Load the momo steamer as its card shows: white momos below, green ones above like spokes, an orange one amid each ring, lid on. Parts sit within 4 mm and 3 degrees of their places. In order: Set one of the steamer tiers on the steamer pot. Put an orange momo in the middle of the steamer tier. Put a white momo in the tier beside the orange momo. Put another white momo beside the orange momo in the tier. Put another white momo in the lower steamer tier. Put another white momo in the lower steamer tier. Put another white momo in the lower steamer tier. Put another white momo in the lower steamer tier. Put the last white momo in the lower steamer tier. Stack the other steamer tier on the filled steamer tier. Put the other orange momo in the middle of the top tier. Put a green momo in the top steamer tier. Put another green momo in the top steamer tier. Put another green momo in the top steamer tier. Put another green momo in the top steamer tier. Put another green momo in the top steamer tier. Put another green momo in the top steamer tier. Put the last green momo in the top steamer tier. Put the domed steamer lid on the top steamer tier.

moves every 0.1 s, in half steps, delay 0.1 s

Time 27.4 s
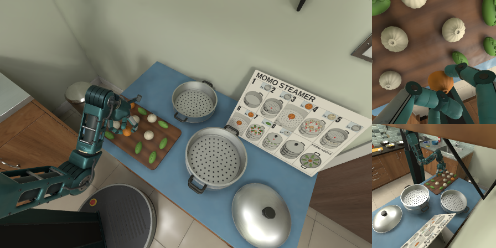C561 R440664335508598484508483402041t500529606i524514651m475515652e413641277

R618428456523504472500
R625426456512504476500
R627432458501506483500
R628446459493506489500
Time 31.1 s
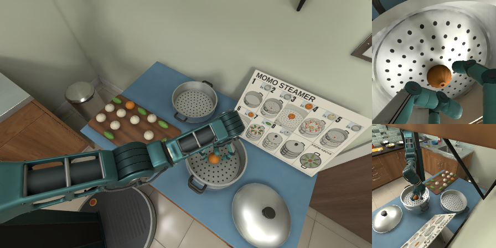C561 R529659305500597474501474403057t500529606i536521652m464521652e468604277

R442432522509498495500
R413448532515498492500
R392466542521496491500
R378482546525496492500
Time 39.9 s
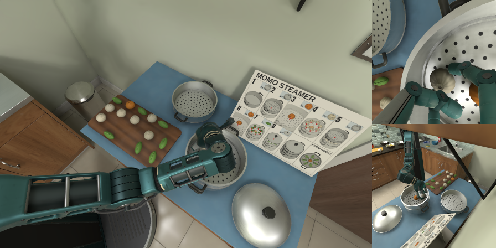C561 R520661319497595531510531405052t500529606i533519652m469518652e461618266

Ri500500501m498501501
Ri498499500m501500501
Ri497498500
hold
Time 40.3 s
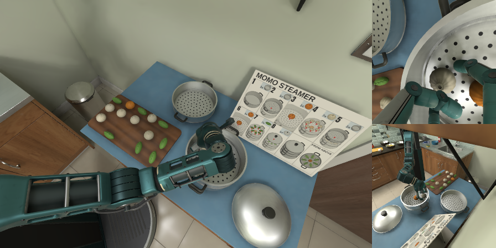C561 R520661319497595531510531405060t500529606i537521653m463521652e461618266

hold
hold
R500496500
R500482500e502480501
R500466500e502462501
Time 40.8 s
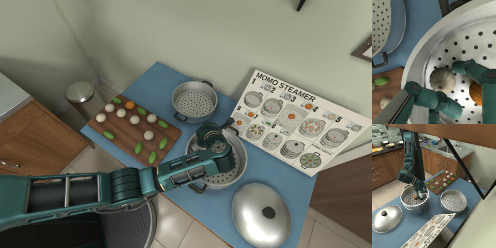C561 R520661319497595531510531405057t500529606i535520652m465520652e461618266

R500452500e502452501
R500446500e502454501
R500448500e502456501
R500454500e500456500
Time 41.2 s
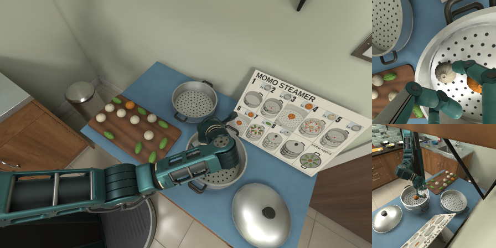C561 R520650319497595531510531405057t500529606i535520652m465520652e461610266

R500464500e500456500
R500476500e500464500
hold
hold
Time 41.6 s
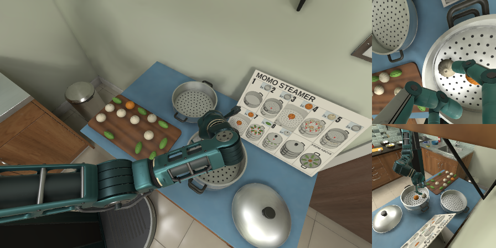C561 R520644319497595531510531405057t500529606i535520652m465520652e461601266

hold
hold
hold
R486498507498500499500
R472500515496500499500
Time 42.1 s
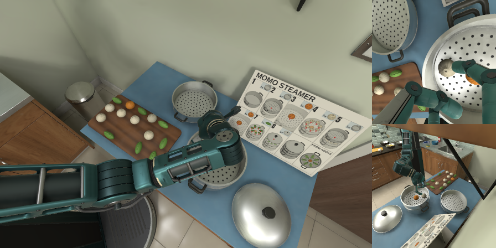C561 R520644319497595531510531405057t500529606i535520652m465520652e461601266

R444502529490500499500
R421502544487500500500
R398502556484500500500
R386502561483500499500
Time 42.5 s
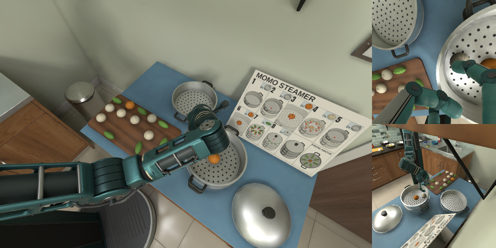C561 R510644324497597525511525404057t500529606i535520652m465520652e453607269

R379502563481500497500
R379502563480500499500
R379502563480500499500
R382504563480500499500
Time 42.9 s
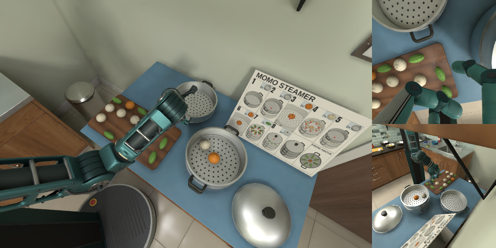C561 R485645337499599512511512401057t500529606i535520652m465520652e439614277

R382506563483500499500
R382512563483500499500
R380528562480500499500
R379546563480500499500
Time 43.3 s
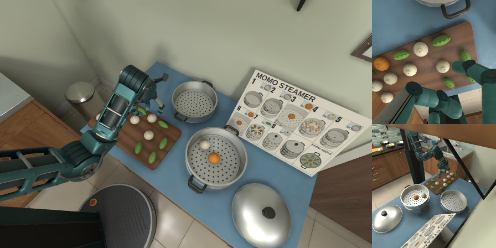C561 R461646349500600498510498401057t500529606i535520652m465520652e427616285

R381568564483500499500
R385582563483500499500
R394584555483500499500
R409574546487500500500
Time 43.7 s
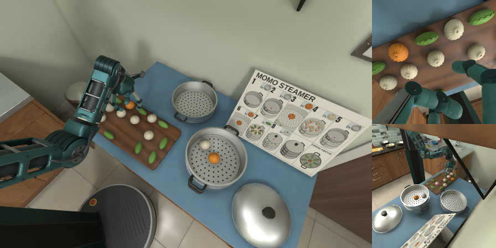C561 R436659362502599484510484402057t500529606i535520652m465520652e415615293

R435554534493500499500
R459532521496500499500
R482514509
hold
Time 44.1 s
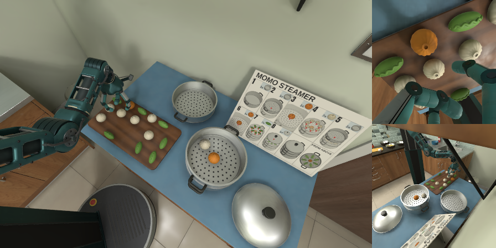C561 R421671369503597476510475404057t500529606i535520652m465520652e409611301

hold
hold
hold
R502526501
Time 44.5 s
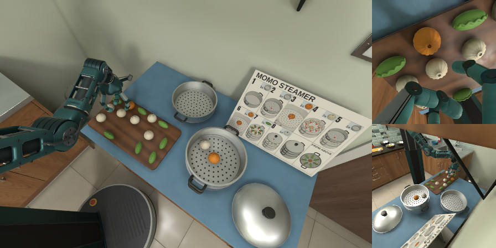C561 R420672369503597476510476404057t500529606i535520652m465520652e409611301

R502548501
R500548500
R500530500
R500514500
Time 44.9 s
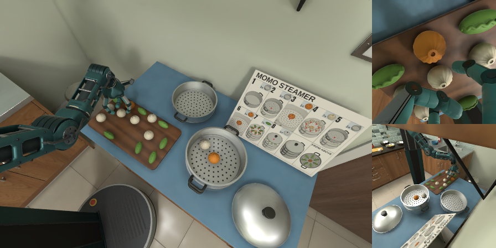C561 R420679369502597475510475404057t500529606i535520652m465520652e409610302

hold
hold
hold
Ri492495500m508495500
hold
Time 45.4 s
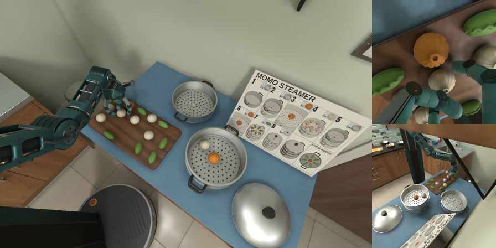C561 R420681369503597476510476403057t500529606i535520652m465520652e409610302

hold
Ri496498500m504498500
Ri495497500m506497500
Ri493496499m508496499
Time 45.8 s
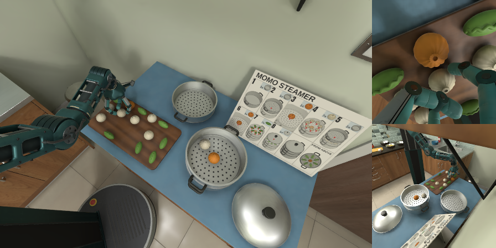C561 R420681369503597476510476403048t500529606i529517653m471517653e409610302

Ri491495498m509495498
Ri490495497m510494497
Rm511494496
Ri490494496
hold
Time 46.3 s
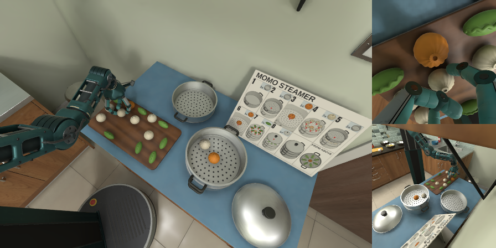C561 R420681369503597476510476404044t500529606i527516653m473516653e409610302

hold
R500482500
R500460500
R500440500
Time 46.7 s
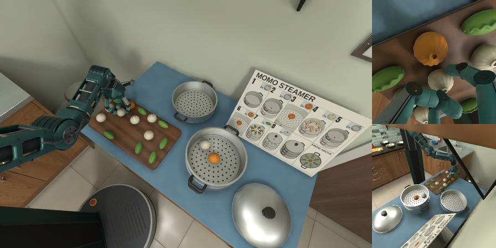C561 R420678370503597476510476403042t500529606i525515652m474515652e409610302

R500438500
R498458499
hold
hold
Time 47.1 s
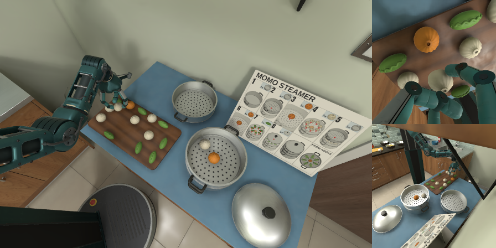C561 R420668369503597476510476403041t500529606i525514652m474515652e409611301

hold
R511494493500504500500
R525488482500508500500
R546478463500512500500
